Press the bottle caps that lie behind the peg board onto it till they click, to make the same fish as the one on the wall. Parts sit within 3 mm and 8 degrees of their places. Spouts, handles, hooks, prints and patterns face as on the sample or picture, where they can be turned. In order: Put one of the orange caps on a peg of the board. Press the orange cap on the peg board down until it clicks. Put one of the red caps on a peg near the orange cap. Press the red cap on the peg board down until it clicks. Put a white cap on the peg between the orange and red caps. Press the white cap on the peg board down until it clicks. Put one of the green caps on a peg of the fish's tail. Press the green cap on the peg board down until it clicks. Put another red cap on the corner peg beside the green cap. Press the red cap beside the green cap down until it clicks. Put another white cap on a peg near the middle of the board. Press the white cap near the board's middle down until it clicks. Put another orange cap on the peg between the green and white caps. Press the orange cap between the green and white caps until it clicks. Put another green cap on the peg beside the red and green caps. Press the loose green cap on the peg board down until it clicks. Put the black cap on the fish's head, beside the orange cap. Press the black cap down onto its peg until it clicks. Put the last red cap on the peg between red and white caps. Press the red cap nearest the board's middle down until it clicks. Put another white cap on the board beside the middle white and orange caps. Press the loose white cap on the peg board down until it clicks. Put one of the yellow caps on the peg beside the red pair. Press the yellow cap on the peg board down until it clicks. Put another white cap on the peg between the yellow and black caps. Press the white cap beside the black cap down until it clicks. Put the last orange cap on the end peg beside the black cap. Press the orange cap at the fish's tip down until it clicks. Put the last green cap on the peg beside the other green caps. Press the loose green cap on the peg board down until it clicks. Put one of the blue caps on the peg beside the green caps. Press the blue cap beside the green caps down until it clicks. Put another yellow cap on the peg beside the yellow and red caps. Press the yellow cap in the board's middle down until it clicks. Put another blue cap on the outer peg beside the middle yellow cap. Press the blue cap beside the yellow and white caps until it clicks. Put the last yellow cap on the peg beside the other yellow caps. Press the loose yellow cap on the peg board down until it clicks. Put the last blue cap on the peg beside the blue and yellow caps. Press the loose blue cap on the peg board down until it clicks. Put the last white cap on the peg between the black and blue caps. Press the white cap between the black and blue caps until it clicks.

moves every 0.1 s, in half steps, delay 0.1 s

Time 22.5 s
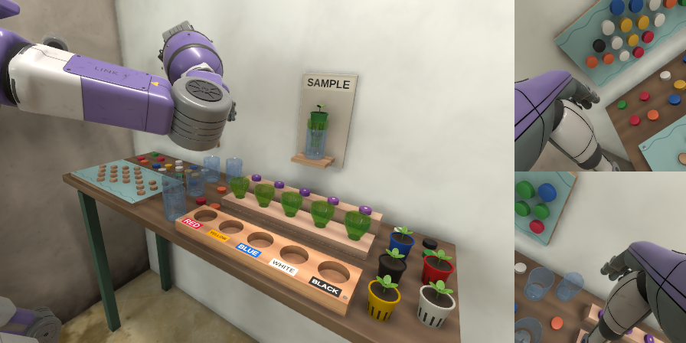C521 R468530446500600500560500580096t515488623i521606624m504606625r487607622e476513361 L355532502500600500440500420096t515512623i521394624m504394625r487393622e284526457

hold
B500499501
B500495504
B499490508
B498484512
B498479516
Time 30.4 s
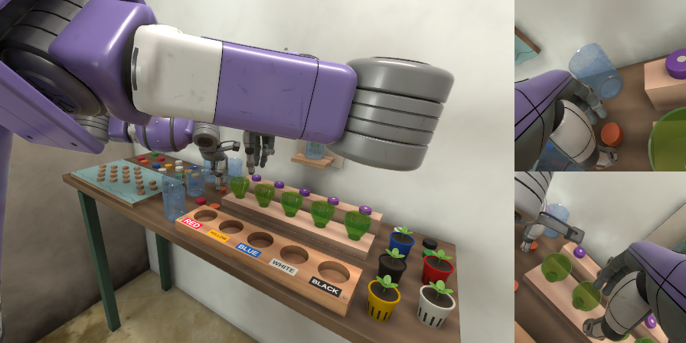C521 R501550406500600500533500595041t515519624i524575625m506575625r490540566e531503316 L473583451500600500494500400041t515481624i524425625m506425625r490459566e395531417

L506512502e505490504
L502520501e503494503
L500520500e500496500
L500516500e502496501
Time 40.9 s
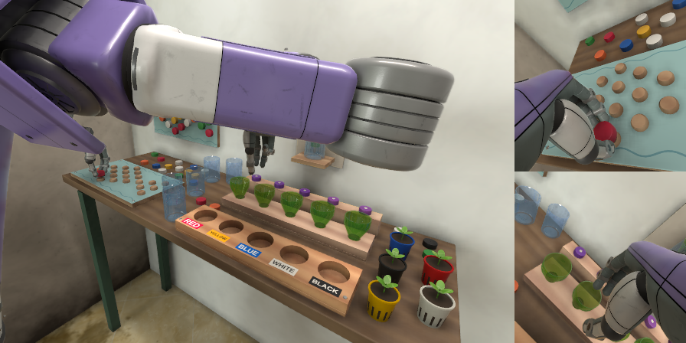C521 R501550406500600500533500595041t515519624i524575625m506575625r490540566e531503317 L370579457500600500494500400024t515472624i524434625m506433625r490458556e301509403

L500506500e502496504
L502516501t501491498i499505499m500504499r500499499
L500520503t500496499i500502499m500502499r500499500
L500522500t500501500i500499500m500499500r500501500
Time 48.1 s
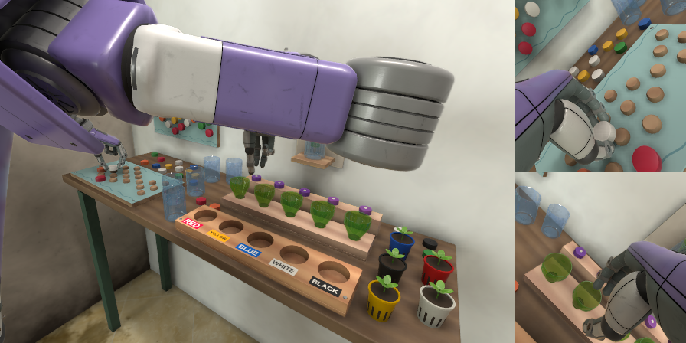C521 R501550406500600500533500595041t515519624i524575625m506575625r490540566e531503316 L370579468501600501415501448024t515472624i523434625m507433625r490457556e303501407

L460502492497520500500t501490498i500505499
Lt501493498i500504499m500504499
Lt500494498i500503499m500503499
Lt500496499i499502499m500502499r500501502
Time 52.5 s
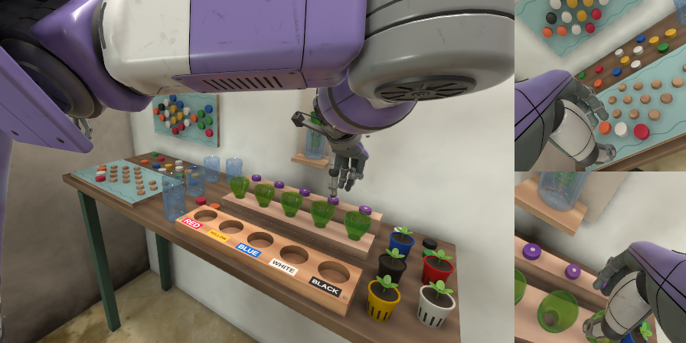C521 R556558390500600500569500572041t515519624i524575625m506575625r490540566e528486301 L358551452500600500460500408033t515477624i524430625m506429626r490459565e289494383

R601518470500522500500 L492488488500482500500
R600516472500522500500 L498498496
R601516470498522499500
R598516471500522497500
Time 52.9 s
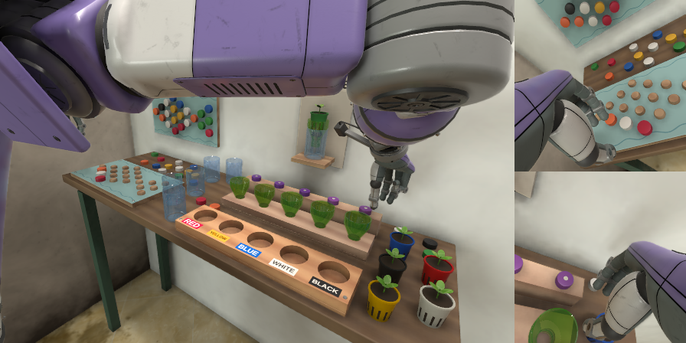C521 R580562383499600500581501559041t515519624i524575625m506575625r490540566e529489304 L357550450500600500468500405033t515477624i524430625m506429626r490459565e288494382

R604514470500524497500
R603514472500524500500
R597514472500524500500
R579530478500522497500
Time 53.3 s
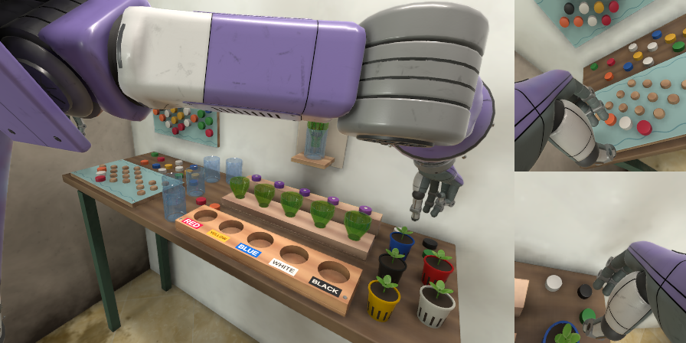C521 R599564378499600500589501546041t515519624i524575625m506575625r490540566e530499310 L357550450500600500468500405033t515477624i524430625m506429626r490459565e288494382

R542564488500514497500e501544535
R511586499e498538530
R502582501
R500558500
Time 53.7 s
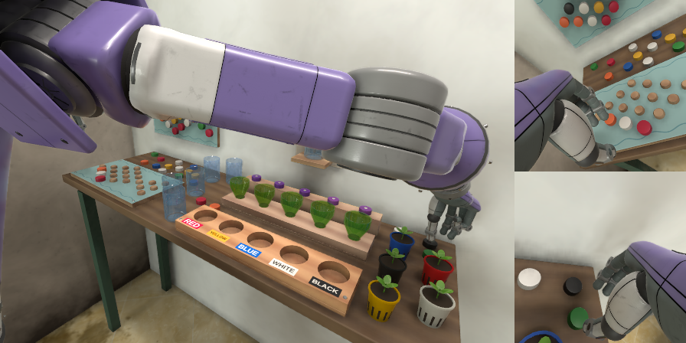C521 R604579376500600500592500540041t515519624i524575625m506575625r490540566e530508317 L357550450500600500468500405033t515477624i524430625m506429626r490459565e288494382

R497530500
hold
hold
hold
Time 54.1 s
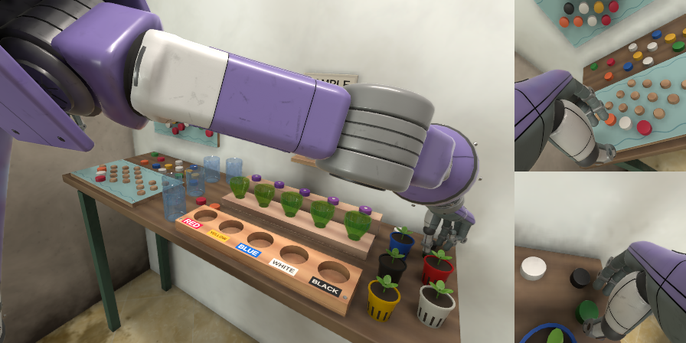C521 R604583376500600500592500540041t515519624i524575625m506575625r490540566e530510318 L357550450500600500468500405033t515477624i524430625m506429626r490459565e288494382

R491502498500504500500
R483504496500508500500
R487512497500508500500
R496520499t500503500i500497500m500497500
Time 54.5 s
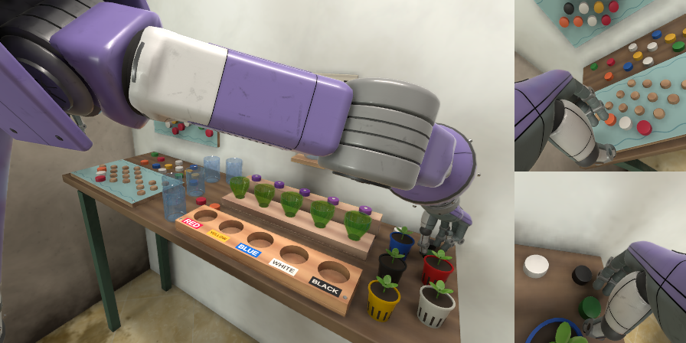C521 R602584375500600500593500536041t515519624i524575625m506575625r490540566e530509316 L357550450500600500468500405033t515477624i524430625m506429626r490459565e288494382

R500522500t500505500i500495500m500495500
R500516500t500505500i500495500m500495500
R500510500t500504500i500495500m500495500
Rt500504500i500496500m500496500
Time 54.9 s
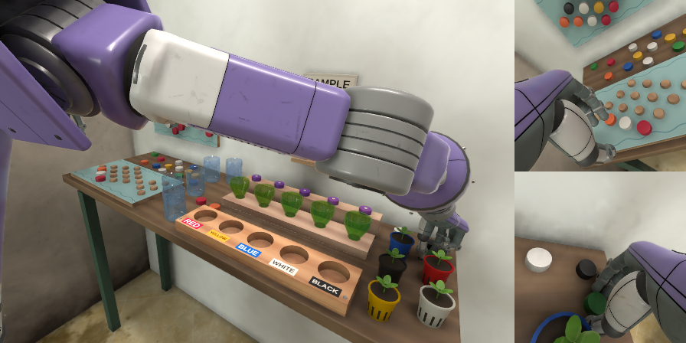C521 R602588375500600500593500536029t515525624i524568625m506568625r490540566e529511318 L357550450500600500468500405033t515477624i524430625m506429626r490459565e288494382

Rt500502500i500499500m500499500
R500494500t500507499i500497500m500497499r500500498
R500470500t500511497i499495499m500495498r500500497
R500440500i499494498m500494498r500500497
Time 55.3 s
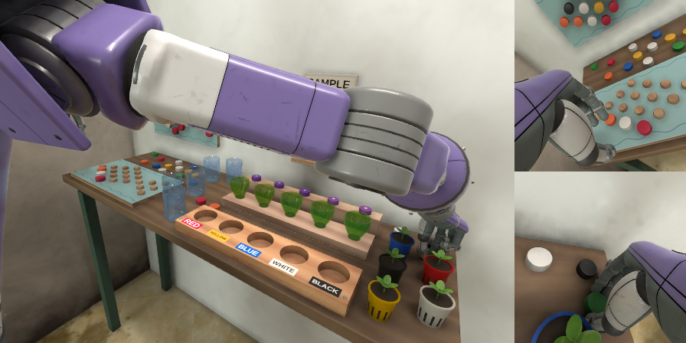C521 R602585375500600500593500536025t515527624i524567626m506567625r490540564e530510317 L357550450500600500468500405033t515477624i524430625m506429626r490459565e288494382

R500412500t501510497i499493498m500493498r500500497
R493402502500498500500r500500497 L500500500
R466420513500492500500t501511498r500500497
R431448525499484502500i500495499r500501497
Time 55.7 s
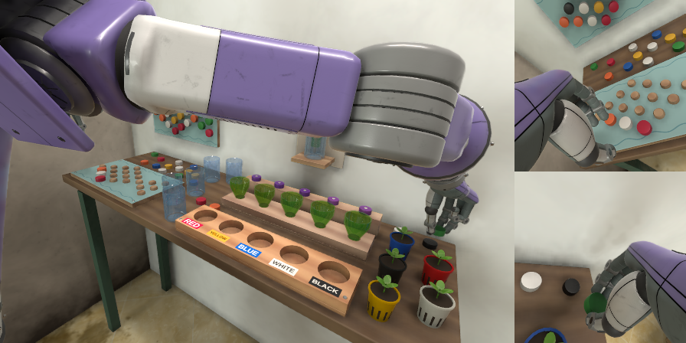C521 R599567377501600500592499538024t515527624i523566625m506566625r490540560e530499310 L357550450500600500468500405033t515477624i524430625m506429626r490459565e288494382

R409470533499480502500
R399478535500480500500i499495499m500495498r500501497
R398486537500480503500t501510498i499496499m500496499r500501498
R397488538500480503500t501507498
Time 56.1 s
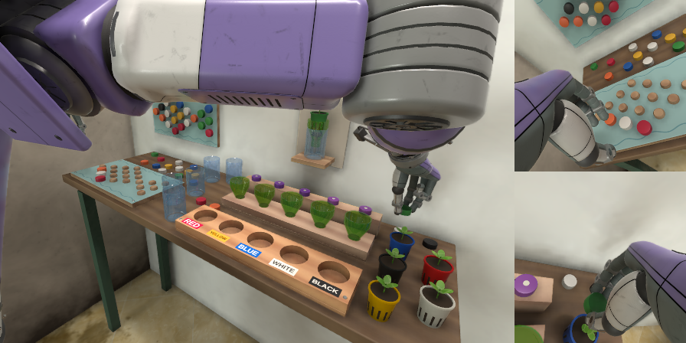C521 R579561384501600500586499551024t515527624i524566625m506566625r490542557e529491305 L357550450500600500468500405033t515477624i524430625m506429626r490459565e288494382

R394490538500482503500t501506498i499497499m500497499r500501499
R394490538500482500500t501504499i500498499m500498499r500501501
R394492538500482500500t501506499m500497499r500500502
R395494540500484503500t501511498i499495499m499495498r500500501
